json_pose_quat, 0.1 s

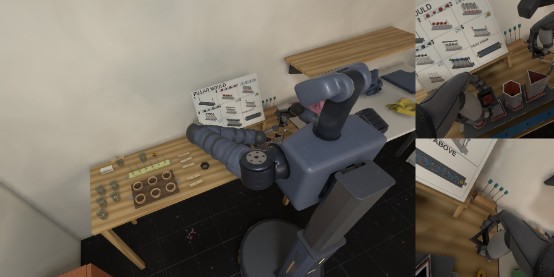R 538 -264 102, 0 0 -100, 97 -26 0, 36, tips 16 21 125, 24 72 125, 6 72 125, -10 43 56, -22 42 51. L 447 -25 128, 5 -28 -96, -100 1 -5, 40, tips 16 -21 124, 23 -77 125, 6 -76 125, -10 -43 56, -22 -42 51. Base. Camera -286 486 1097, 66 -20 -72, -37 -93 -8
{"right": {"position": [0.538, -0.264, 0.102], "rotation": [0.001, -0.792, -0.610, 0.001], "gripper": 0.036, "thumb": [0.016, 0.021, 0.125], "index": [0.024, 0.072, 0.125], "middle": [0.006, 0.072, 0.125], "ring": [-0.010, 0.043, 0.056], "little": [-0.022, 0.042, 0.051]}, "left": {"position": [0.447, -0.025, 0.128], "rotation": [0.081, 0.694, -0.706, 0.117], "gripper": 0.040, "thumb": [0.016, -0.021, 0.124], "index": [0.023, -0.077, 0.125], "middle": [0.006, -0.076, 0.125], "ring": [-0.010, -0.043, 0.056], "little": [-0.022, -0.042, 0.051]}, "base": [0.000, 0.000, 0.000]}

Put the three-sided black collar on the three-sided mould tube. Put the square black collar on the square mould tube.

{"right": {"gripper": 0.021, "thumb": [0.016, 0.029, 0.123], "index": [0.022, 0.067, 0.124], "middle": [0.007, 0.069, 0.124], "little": [-0.021, 0.041, 0.051]}, "left": {"position": [0.447, -0.026, 0.125], "rotation": [0.081, 0.692, -0.707, 0.117], "gripper": 0.026, "thumb": [0.017, -0.044, 0.118], "index": [0.022, -0.065, 0.123], "middle": [0.006, -0.066, 0.122], "ring": [-0.011, -0.042, 0.056], "little": [-0.021, -0.041, 0.051]}}
